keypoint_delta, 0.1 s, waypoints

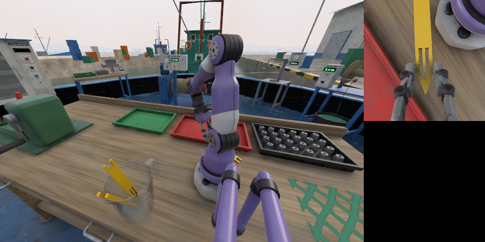R 124 334 444, 31 87 -38, -73 -4 -68, 25. Camera 432, 0 50 87, 100 0 0

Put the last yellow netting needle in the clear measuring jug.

R466463485467513515509514544
